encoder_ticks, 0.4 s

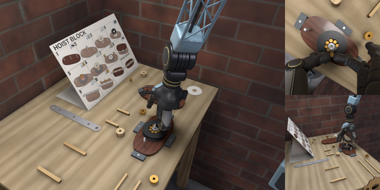R joints -28 36 -14 128 52 16 6, 562 168 64, 9 11 -99, 78 -62 1, 4, tips 0 -16 158, 30 95 176, 0 12 160, -30 95 176. Torso joints 621. Camera 160 645 688, 56 -54 -63, -68 -73 2
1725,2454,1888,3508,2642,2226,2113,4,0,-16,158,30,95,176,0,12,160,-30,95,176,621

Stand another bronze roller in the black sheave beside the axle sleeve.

1729,2457,1893,3506,2646,2224,2109,0,0,-10,155,30,95,176,0,4,156,-30,95,177,621
